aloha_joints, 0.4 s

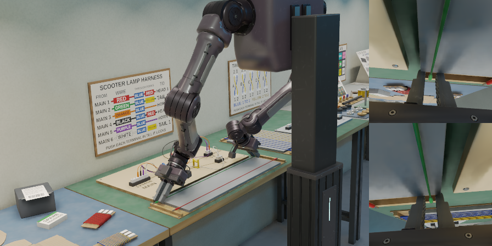R joints 17 23 -77 73 21 -96 -51, 351 -229 803, 9 -70 -71, 99 13 0, 15. L joints -1 39 -56 83 23 -91 -50, 276 368 803, -9 70 -71, -99 -13 0, 15. Torso joints 918. Base. Camera -939 1242 1442, 75 -62 -24, -65 -76 -5
[-0.015, 0.673, -0.981, 1.457, 0.393, -1.590, -0.877, 0.14, 0.305, 0.407, -1.340, 1.267, 0.374, -1.671, -0.888, 0.14, 0.918, 0.000, 0.000, 0.000]

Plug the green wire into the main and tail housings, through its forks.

[-0.016, 0.673, -0.979, 1.458, 0.392, -1.590, -0.878, 0.00, 0.307, 0.405, -1.339, 1.266, 0.373, -1.673, -0.890, 0.00, 0.918, 0.000, 0.000, 0.000]
